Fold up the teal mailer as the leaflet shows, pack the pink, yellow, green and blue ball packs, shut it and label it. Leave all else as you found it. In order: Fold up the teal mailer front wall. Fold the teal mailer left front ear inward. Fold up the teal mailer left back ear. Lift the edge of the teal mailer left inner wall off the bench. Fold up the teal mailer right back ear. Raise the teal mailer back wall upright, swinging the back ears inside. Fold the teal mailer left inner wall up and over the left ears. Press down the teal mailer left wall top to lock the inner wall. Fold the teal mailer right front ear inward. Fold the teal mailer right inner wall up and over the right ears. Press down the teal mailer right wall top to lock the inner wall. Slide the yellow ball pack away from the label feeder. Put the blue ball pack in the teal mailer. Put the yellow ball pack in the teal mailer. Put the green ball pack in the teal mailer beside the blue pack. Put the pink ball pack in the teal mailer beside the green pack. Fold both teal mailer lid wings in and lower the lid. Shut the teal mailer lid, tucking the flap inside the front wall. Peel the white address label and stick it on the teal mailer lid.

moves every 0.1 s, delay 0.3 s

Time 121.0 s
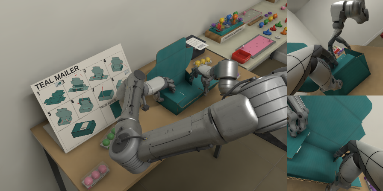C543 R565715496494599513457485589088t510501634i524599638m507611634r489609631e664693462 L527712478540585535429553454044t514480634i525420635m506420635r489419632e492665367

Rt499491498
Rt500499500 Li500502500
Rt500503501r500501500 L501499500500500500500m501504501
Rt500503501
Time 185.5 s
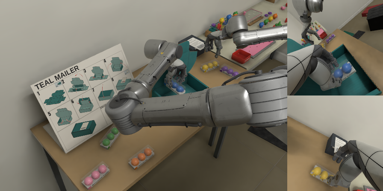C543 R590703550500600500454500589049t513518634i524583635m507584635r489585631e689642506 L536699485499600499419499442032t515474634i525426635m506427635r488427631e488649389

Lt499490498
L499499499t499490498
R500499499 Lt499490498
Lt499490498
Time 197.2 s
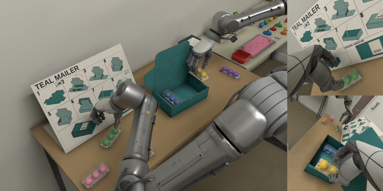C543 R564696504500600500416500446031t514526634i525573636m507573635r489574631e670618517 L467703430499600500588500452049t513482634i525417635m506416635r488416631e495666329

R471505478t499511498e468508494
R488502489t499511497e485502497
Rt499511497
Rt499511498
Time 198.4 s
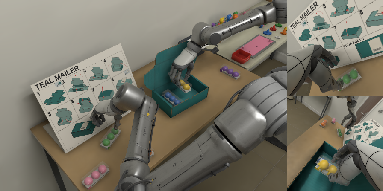C543 R545704491500600500419500442031t514526634i525573636m507573635r489574631e648626514 L466707429500600499588500452049t513482634i525417635m506416635r488416631e496667329

R485505488t499511498 L501515499
R482498485t499511498e479501495 L501512499
R485498487t499511497e482500496 L501510499t500497500i500502500m500501500r500502500e501503502
R504499501t499511497e501499501 L501506499t501494500i500505500m500504500r500505500e500500501
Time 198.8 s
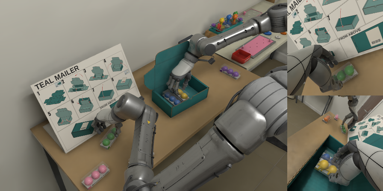C543 R542715489500600500419500441031t514526634i525573636m507573635r489574631e644635511 L466717429499600499588500452049t513482634i525417635m506416635r488416631e500671329

R523498516t499511498 Li500505500m500505500r500505500
R533499523t499510498 Lt501496500i500505500m500504500r500505500
R532500522t499510498 Lt501496500i500505500m500504500r500505500
R520504512t499511498 Li500505500m500504500r500505500
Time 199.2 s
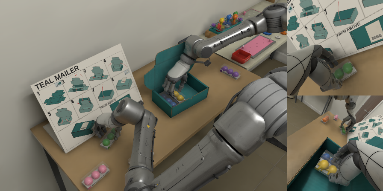C543 R540715487500600500419500441031t515526634i525573636m507574635r489574631e640634510 L466721429500600500588500452042t514478634i525420636m506419635r488420631e501672328

R506508503t499511498 Lt501497500i500506500m500504500r500505500
R500511500t499511498 Lt500501500i499500500m500504500r500502500
R500510499t499508498i500496499m500498499 Lm500504500r500500499
R502505499t500503500i500499500m500499500r500499500 Lm500501501r500499500
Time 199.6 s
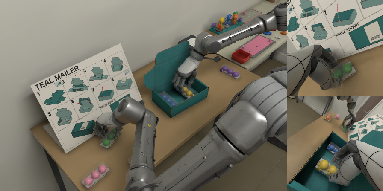C543 R550717495499600500419500441031t514526634i524573636m507573635r489574631e651634512 L467721429499600500588500452034t514475634i525425636m506424635r488425632e501672328

R502501500t500499500i500501500m500501500r500501500 L502499500t501493499i500505499m500499500r500501500
Lt501489498i500508499m500501499r500501500
Ri500501500m500501500r500501500 Lt501487497i500509498m500503498r500502499
Rt500499500i500501500m500501500r500502500 Lt501488498
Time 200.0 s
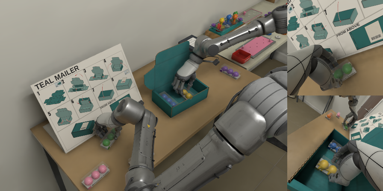C543 R550720495500600500419500441033t514525634i525574636m507574635r489574631e650636511 L466721429499600500588500452035t514477634i524425636m506426636r488426631e501672328

Rt500497500i500503500m500503500r500503500 Lt501488498m500503499
Rr500503500 Lt501488498
Rt500499500i500503500r500502500 Lt501488498r500501500
Rt500501500m500501500r500502500 Lt501488497
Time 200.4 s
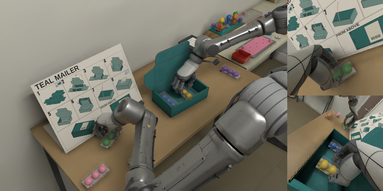C543 R550720495500600500419500441036t514523634i525575636m507575635r489576631e650636511 L466721429499600500588500452031t514474634i525427635m506427635r488427631e501672328

L501498500t501488497
L501491500t501488497
R501497499 L501482500t501488498
R502487499 L502470500t501488498
R502476500e501483506 L501460499t501488498
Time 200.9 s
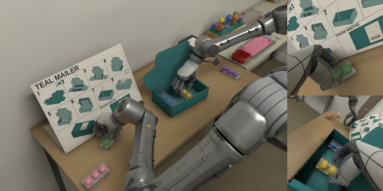C543 R550720495500600500419500441040t514522634i525579636m507578635r489579631e650636511 L466721429499600500588500452031t514474634i525427635m506427635r488426631e501672328

R501467500e502479507 L501455499t501488497
R502464500t500499500i500501500m500502501r499501500e504480506 L502458500t501488497
R506465502500499500500t500498500i500502500m500503501r499502500 L502474500t501488497
R510467505500497500500m500503500 L501491500t501488498
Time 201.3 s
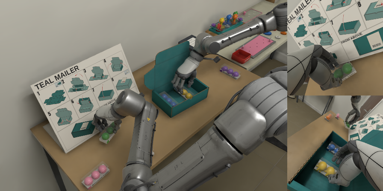C543 R550713495500600500419500441040t514523634i525579636m507578635r489579631e651630514 L467707429499600500588501452031t514474634i525427635m507427635r488427631e496667328

R518473511500494500500
R524478516499491500500t500499500 L501498500
R528481518499489499500
R529481519500489499500
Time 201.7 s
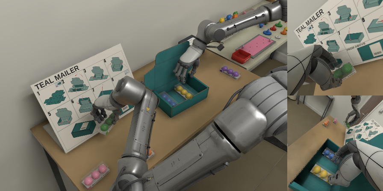C543 R552700496500600501420500439043t514521634i525580636m507581636r488581631e655623516 L467698429499600500588500452031t514474634i525427635m507427635r488427631e494664329

R528481519500490500500
R527481518500490500500e512487502
R524482517500489500500e511489501
R520484515501489502500e509495500
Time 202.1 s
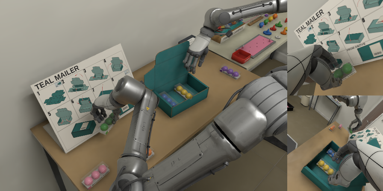C543 R563691504500600501430500428044t514521634i525581636m507582635r488581631e663618517 L467698429499600500588500452031t514474634i525427635m507427635r488427631e494664329

R513489512502489504500e505498500
R507492509503489506500
R504492507503489507500
R503492507503489507500
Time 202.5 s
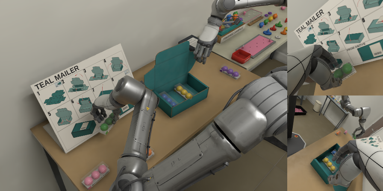C543 R573683511497600501443499418044t514520634i525581636m507582635r488581631e670614517 L467698429499600500588500452031t514474634i525427635m507427635r488427631e494664329

R504493507503489507500
R504492508503489507500
R504492508503489508500
R504493507503489508500
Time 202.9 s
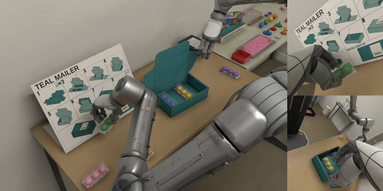C543 R575680515486599505458498409044t514520634i525581636m507582635r488581631e672614517 L467698429499600500588500452031t514474634i525427635m507427635r488427631e494664329

R503493508503489507500
R502493508503489507500
R498496507502489506500
R494501506501488505500
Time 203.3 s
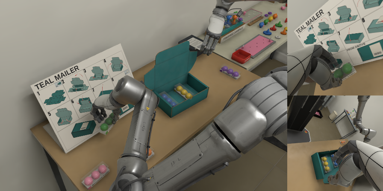C543 R575676519472596506476499403044t514520634i525581636m507582635r488581631e674615517 L467698429499600500588500452031t514474634i525427635m507427635r488427631e494664329

R490504505501487504500e476505501
R489505505501487504500
R489504505500487504500
R490503505500488503500
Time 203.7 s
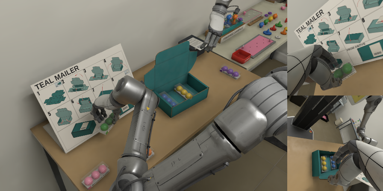C543 R573675523463593502494500400044t514520634i525581636m507582635r488581631e669617517 L467698429499600500588500452031t514474634i525427635m507427635r488427631e494664329

R494501503500492502500
R499500500
hold
hold
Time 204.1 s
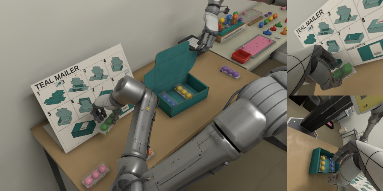C543 R568677525458591495512500401044t514520634i525581636m507582635r488581631e661619517 L467698429499600500588500452031t514474634i525427635m507427635r488427631e494664329

hold
hold
L507499504500508500500
L514498508500516500500
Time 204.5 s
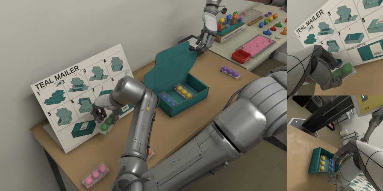C543 R568677525458591494514500401044t514520634i525581636m507582635r488581631e659619517 L467698429499600500588500452031t514474634i525427635m507427635r488427631e494664329

L516497509500518500500
L516497510500518500500e493490499
L516498510500518500500e492489499
L516498510500518499500
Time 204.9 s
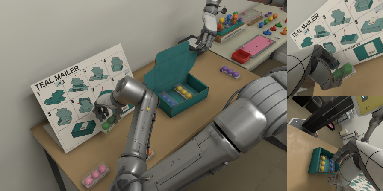C543 R568677525458591494514500401044t514520634i525581636m507582635r488581631e659619517 L469698431499600499582500442031t514474634i525427635m507427635r488427631e493663328

L515498509501518499500
L516498509501519500500
L516497509500518500500
L515497510500518500500
